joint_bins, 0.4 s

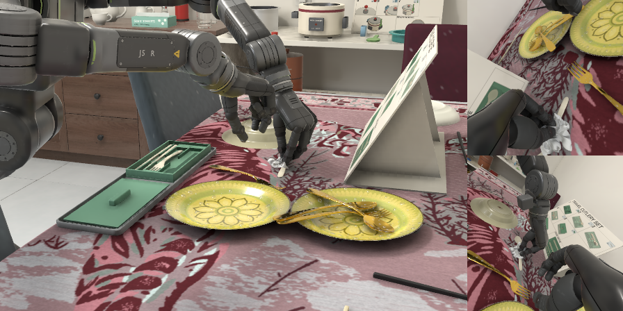R joints 88 72 -93 117 84 -30 -2, 475 -207 878, 17 18 -97, 66 71 25, 25, tips 15 27 124, 24 67 125, 6 67 125, -10 40 66, -21 39 59. L joints 97 8 -116 74 83 -39 25, 552 -55 773, -6 13 -99, -66 74 13, 0, tips 19 -41 125, 25 -52 126, 5 -43 123, -10 -43 56, -22 -42 51. Torso joints 228. Base. Camera 479 -1302 1197, -3 95 -32, 100 3 -1

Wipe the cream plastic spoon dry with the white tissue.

128 128 128 128 128 128 128 68 128 128 128 128 128 128 128 128 128 128 128 128 128 128 128 125 114 131 120 124 124 137 0 128 126 127 127 129 127 128 129 127 128 128 128 128 128 128 128 128 128 128
